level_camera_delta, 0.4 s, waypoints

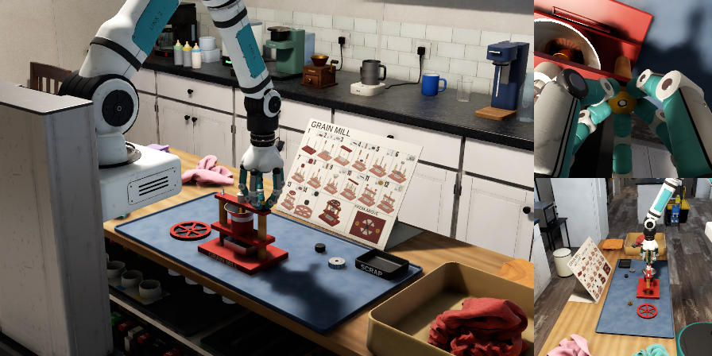R -9 625 1573, 0 100 0, 18 0 -98, 21, tips 0 -18 146, 18 -6 146, 11 15 146, -12 15 146, -18 -5 147. Base. Camera 804, 0 34 94, 100 0 0

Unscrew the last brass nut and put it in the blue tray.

R500499500501402500485t500515491i478506486m487482486r514483487l524507485 B500500500
